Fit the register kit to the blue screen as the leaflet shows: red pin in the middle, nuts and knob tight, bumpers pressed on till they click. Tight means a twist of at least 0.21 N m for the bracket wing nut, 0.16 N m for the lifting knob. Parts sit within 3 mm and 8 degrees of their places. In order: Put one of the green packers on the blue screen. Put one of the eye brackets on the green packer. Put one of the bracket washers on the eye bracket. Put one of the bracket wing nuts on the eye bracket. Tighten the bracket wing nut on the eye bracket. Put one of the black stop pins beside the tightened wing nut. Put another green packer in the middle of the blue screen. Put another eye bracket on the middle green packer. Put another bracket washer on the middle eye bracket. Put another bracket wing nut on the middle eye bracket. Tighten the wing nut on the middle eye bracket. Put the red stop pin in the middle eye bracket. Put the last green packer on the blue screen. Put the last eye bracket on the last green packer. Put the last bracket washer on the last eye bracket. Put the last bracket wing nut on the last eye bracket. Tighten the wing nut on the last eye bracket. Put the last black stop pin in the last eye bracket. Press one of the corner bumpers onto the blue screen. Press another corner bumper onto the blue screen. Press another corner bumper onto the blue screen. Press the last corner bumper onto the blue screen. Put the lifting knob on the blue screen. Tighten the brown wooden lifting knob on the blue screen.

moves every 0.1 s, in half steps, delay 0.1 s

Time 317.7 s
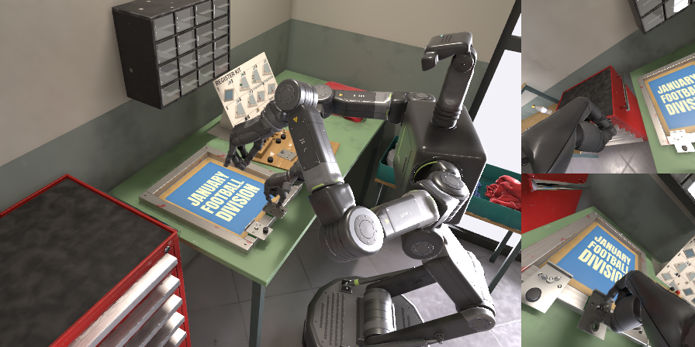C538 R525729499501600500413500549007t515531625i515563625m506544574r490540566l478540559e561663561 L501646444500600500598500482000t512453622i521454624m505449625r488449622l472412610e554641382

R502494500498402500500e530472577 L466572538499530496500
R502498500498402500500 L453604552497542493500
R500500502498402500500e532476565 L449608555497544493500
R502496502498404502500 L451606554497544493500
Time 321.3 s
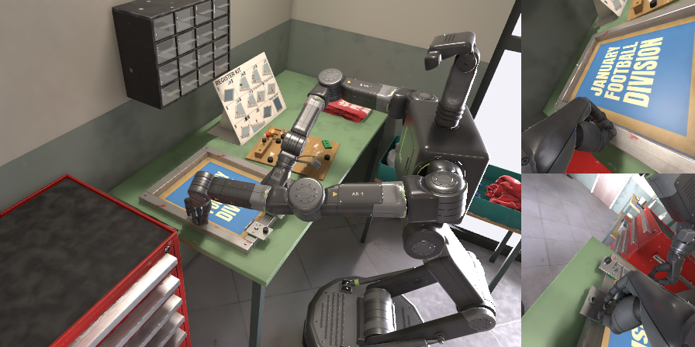C538 R526732499501600500437501422007t517531624i515564625m506544574r490540566l478540559e572658585 L467736480504599484534484407000t513454622i521456623m505451624r488449622l472412610e540673441

R491498504500592502500i500498500
R491500504500596502500t499499500
R491500504500596502500
R493500507502596500500t498500500i499497499
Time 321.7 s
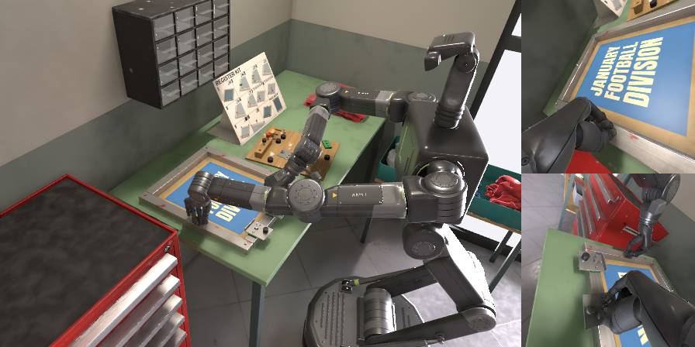C538 R526732498500600499405500470008t516531624i516564626m506544574r490540566l478540559e573670583 L467736480505599484534484407000t513454622i521456623m505451624r488449622l472412610e540673440

R493500507502576500500i499497499
R495502507502540498500i499497499
Ri499497499
Rt502501500
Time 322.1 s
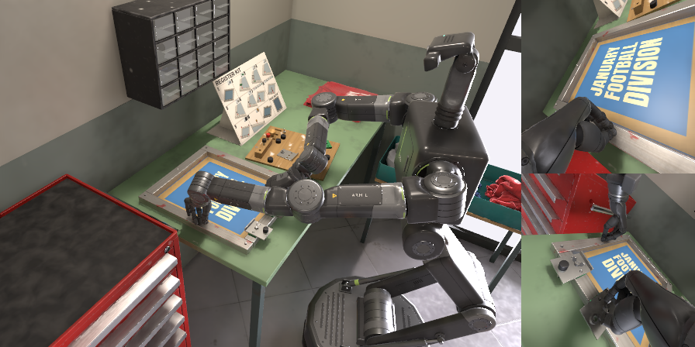C538 R525732498500600499400500510008t513530624i516563626m506544574r490540566l478540559e569676574 L467736481505599484534484407000t513454622i521456623m505451624r488449622l472412610e540673440

Ri498497499
R496500509502498498500t503502500
R496494509502484498500
R498488510502470500500
R496478509500458500500t503501500e513468539
